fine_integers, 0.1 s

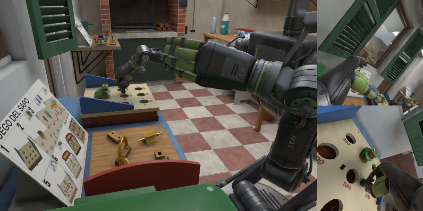R 608 -452 107, 2 -34 -94, 100 0 2, 6, tips 16 32 123, 16 60 125, 7 45 63, -10 43 56, -22 42 51. L 492 265 430, 19 -98 -5, -94 -17 -29, 96, tips 15 12 123, 21 -106 124, 4 -106 125, -13 -107 122, -28 -104 102. Base. Camera 660 710 518, -19 -89 -41, -98 21 1
60812,-45181,10743,20280,20158,-3333,561,1615,3198,12343,1647,6004,12517,672,4516,6257,-1038,4300,5568,-2195,4154,5105,49229,26546,42989,12549,-13945,15274,9600,1502,1196,12309,2111,-10563,12425,397,-10617,12531,-1256,-10692,12153,-2815,-10436,10223,0,0,0

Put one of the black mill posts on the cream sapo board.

60815,-45206,10119,20376,20082,-3208,0,1729,4231,12017,1770,5031,12195,668,4523,6258,-1061,4333,5548,-2153,4149,5101,49234,26523,42991,12545,-13937,15276,9600,1501,1195,12310,2112,-10562,12425,397,-10616,12531,-1257,-10692,12153,-2815,-10435,10223,-1,1,0
